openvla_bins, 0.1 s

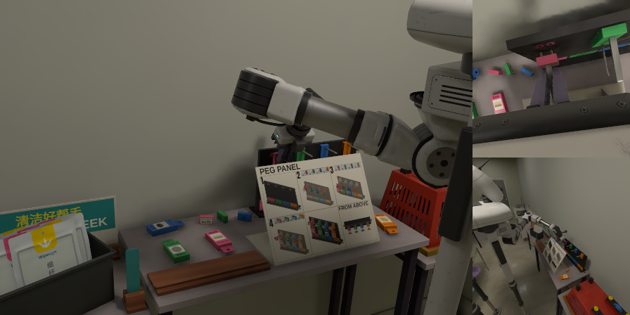R 138 3 1475, -25 66 71, 90 -11 42, 7. Base. Camera 702, 4 -94 -34

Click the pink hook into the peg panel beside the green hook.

127 127 129 128 128 128 0 128 128 128
